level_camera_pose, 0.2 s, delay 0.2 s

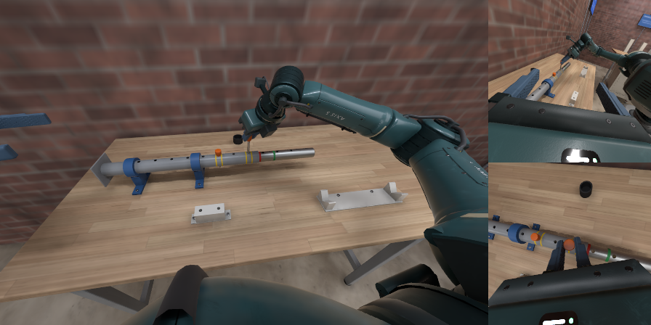R 17 269 443, -33 82 47, 84 2 54, 19. L -368 139 237, 91 7 41, 41 -1 -91, 110. Base. Camera 433, 0 65 76, 100 0 0
R504567361467582547584502554019 L408535309591507541541499409110 B500500500

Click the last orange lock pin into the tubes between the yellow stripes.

R504576361467582547584502554000
